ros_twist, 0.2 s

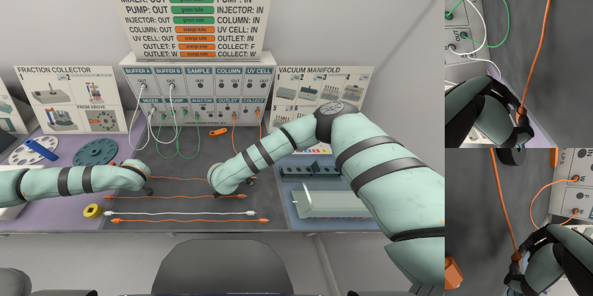R 384 -120 877, -13 -70 -70, 99 -5 -13, 4, tips 15 27 90, 16 49 92, 5 38 54. L 400 363 879, -7 71 -70, -99 3 14, 4, tips 15 -26 90, 15 -49 92, 5 -38 54. Base. Head 0 46. Camera 123 2 1392, 62 0 -78, 0 -100 0

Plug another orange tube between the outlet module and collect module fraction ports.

right_twist: {linear: {x: 0.005, y: -0.001, z: 0.011}, angular: {x: 0.00, y: 0.00, z: 0.04}}
right_gripper: {position: 0.000}
right_thumb: {thumb_x: 0.000, thumb_y: 0.000, thumb_z: 0.000}
right_index: {index_x: 0.000, index_y: 0.000, index_z: 0.000}
right_middle: {middle_x: 0.000, middle_y: 0.000, middle_z: 0.000}
left_twist: {linear: {x: 0.004, y: -0.005, z: 0.008}, angular: {x: 0.02, y: 0.00, z: -0.02}}
left_gripper: {position: 0.000}
left_thumb: {thumb_x: -0.001, thumb_y: -0.006, thumb_z: -0.001}
left_index: {index_x: -0.001, index_y: 0.005, index_z: 0.000}
left_middle: {middle_x: 0.000, middle_y: -0.004, middle_z: 0.005}
cmd_vel: {linear: {x: 0.000, y: 0.000}, angular: {z: 0.00}}
head: {pan: 0.00, tilt: 0.00}
